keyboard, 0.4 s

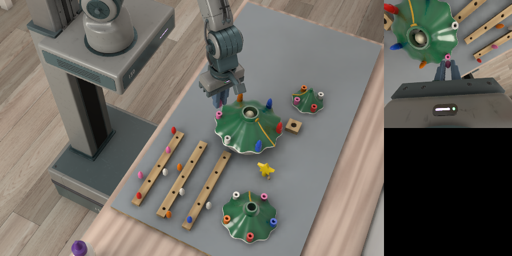R 78 1024 824, 0 100 0, -86 0 -52, 13. Base. Camera 1155, 0 81 58, 100 0 0

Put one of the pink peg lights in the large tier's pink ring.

> f12 x4
